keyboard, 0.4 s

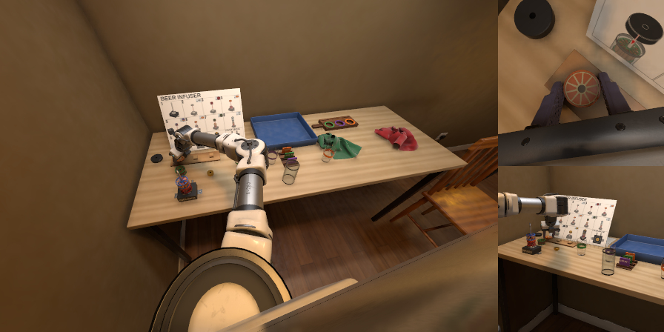R -372 632 613, -46 85 24, 46 0 89, 48. Camera 661, 0 75 66, 100 0 0

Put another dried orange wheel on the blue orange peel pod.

> d1 r25 s2 x3
